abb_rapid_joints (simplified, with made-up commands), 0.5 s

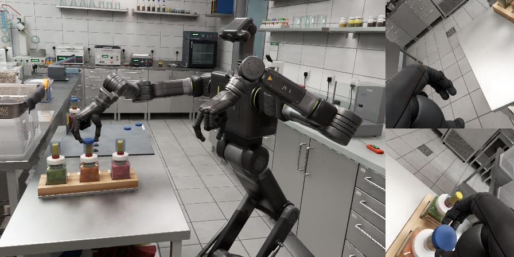R joints 84 18 -70 71 -135 86 -118, 641 -92 200, 2 2 -100, 97 -23 1, 36, tips 15 18 124, 24 68 125, 6 69 125, -10 42 56, -22 42 51. L joints 79 79 -48 118 87 -84 24, 405 341 302, 0 0 -100, -97 24 0, 37, tips 15 -21 125, 24 -73 125, 7 -73 125, -10 -40 66, -21 -39 59. Torso joints 336. Base. Camera 981 1119 585, -53 -81 -26, -84 54 5
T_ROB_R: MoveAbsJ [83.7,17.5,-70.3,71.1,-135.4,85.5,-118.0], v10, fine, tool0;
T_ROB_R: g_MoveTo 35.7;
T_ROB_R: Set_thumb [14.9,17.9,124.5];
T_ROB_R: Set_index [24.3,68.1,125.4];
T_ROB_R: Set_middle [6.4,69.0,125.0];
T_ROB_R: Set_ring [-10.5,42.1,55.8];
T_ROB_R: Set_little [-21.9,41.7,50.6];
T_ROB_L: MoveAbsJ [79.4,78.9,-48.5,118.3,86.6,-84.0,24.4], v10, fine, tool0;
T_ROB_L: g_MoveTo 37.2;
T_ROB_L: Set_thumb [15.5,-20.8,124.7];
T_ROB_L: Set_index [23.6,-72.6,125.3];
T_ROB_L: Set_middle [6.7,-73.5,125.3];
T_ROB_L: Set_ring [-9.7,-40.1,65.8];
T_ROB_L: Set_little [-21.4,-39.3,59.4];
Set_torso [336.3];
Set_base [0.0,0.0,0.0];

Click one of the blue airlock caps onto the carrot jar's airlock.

T_ROB_R: MoveAbsJ [83.6,17.6,-70.4,71.3,-135.4,85.5,-118.0], v10, fine, tool0;
T_ROB_R: g_MoveTo 20.9;
T_ROB_R: Set_thumb [16.0,34.1,121.7];
T_ROB_R: Set_index [22.9,59.3,123.4];
T_ROB_R: Set_middle [6.2,61.2,122.3];
T_ROB_R: Set_ring [-10.7,42.3,55.7];
T_ROB_R: Set_little [-21.1,40.9,51.0];
T_ROB_L: g_MoveTo 37.3;
T_ROB_L: Set_thumb [15.5,-20.9,124.7];
T_ROB_L: Set_middle [6.7,-73.3,124.7];
T_ROB_L: Set_ring [-9.8,-40.0,65.8];
T_ROB_L: Set_little [-20.6,-38.9,59.3];
Set_base [-0.1,-0.1,0.0];
